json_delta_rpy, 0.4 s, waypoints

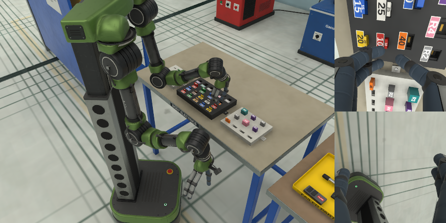R 379 -446 77, -14 -44 -89, -57 -70 44, 126, tips 0 -75 146, 12 74 147, -12 74 147. L 473 124 83, -9 -7 -99, 72 69 -11, 16, tips 0 17 145, 12 -17 146, -12 -17 146. Base. Camera 394 -1098 1080, -13 74 -66, 99 11 -7

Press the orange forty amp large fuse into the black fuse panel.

{"right": {"position": {"x": -0.2, "y": -0.7, "z": -0.5}, "index": {"index_x": 0.0, "index_y": -0.1, "index_z": 0.0}, "middle": {"middle_x": 0.0, "middle_y": -0.1, "middle_z": 0.0}}, "left": {"position": {"x": 42.9, "y": -104.9, "z": -16.6}, "rotation": {"roll": -1.9, "pitch": 1.5, "yaw": 0.0}, "grip": 0.16, "thumb": {"thumb_x": 0.0, "thumb_y": 2.0, "thumb_z": 0.7}, "index": {"index_x": 0.0, "index_y": -0.2, "index_z": -0.3}, "middle": {"middle_x": 0.0, "middle_y": -0.8, "middle_z": 0.6}}, "base": {"forward": -0.6, "left": 0.5, "turn_left": 0.0}}
